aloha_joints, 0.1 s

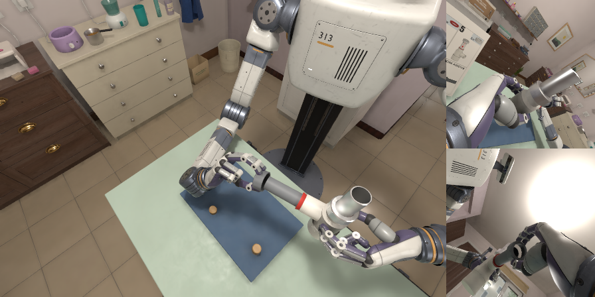R joints 26 5 -13 72 146 -90 -109, 501 -21 1070, -1 98 20, -34 -19 92, 41, tips 15 19 124, 24 74 125, 7 74 125, -10 43 56, -22 42 51. L joints 18 53 -15 113 108 -45 41, 502 155 1078, -17 -97 -18, -98 14 12, 44, tips 10 -15 124, 24 -74 125, 7 -76 125, -10 -42 56, -22 -41 51. Torso joints 716. Base. Camera 720 55 1529, -44 -35 -83, -57 82 -4
[0.306, 0.921, -0.261, 1.967, 1.891, -0.786, 0.724, 0.46, 0.010, -0.015, 0.124, 0.024, -0.074, 0.125, 0.007, -0.076, 0.125, -0.010, -0.042, 0.056, -0.022, -0.041, 0.051, 0.461, 0.087, -0.226, 1.262, 2.546, -1.567, -1.898, 0.42, 0.015, 0.019, 0.124, 0.024, 0.074, 0.125, 0.007, 0.074, 0.125, -0.010, 0.043, 0.056, -0.022, 0.042, 0.051, 0.716, 0.000, 0.000, 0.000]

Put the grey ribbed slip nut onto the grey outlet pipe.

[0.306, 0.921, -0.261, 1.968, 1.892, -0.786, 0.725, 0.30, 0.018, -0.056, 0.111, 0.022, -0.054, 0.119, 0.006, -0.056, 0.119, -0.010, -0.043, 0.056, -0.021, -0.041, 0.051, 0.462, 0.076, -0.231, 1.260, 2.538, -1.562, -1.904, 0.27, 0.019, 0.058, 0.110, 0.021, 0.052, 0.120, 0.005, 0.053, 0.117, -0.010, 0.043, 0.056, -0.021, 0.041, 0.051, 0.716, 0.000, 0.000, 0.000]
